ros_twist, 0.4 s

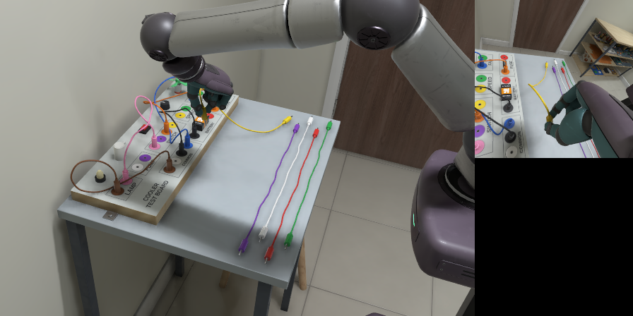R 600 -28 982, 14 -10 -98, -61 -79 0, 0, tips 15 37 124, 16 58 125, 7 45 63, -11 43 56, -22 42 51. Base. Camera 288 787 1534, 22 -76 -61, -94 -32 7

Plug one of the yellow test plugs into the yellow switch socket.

twist: {linear: {x: 0.103, y: -0.128, z: -0.003}, angular: {x: -0.21, y: -0.61, z: 1.05}}
gripper: {position: 0.000}
thumb: {thumb_x: 0.000, thumb_y: 0.000, thumb_z: 0.000}
index: {index_x: 0.000, index_y: 0.000, index_z: 0.000}
middle: {middle_x: 0.000, middle_y: 0.000, middle_z: 0.000}
ring: {ring_x: 0.000, ring_y: 0.000, ring_z: 0.000}
little: {little_x: 0.000, little_y: 0.000, little_z: 0.000}
cmd_vel: {linear: {x: 0.000, y: 0.000}, angular: {z: 0.000}}
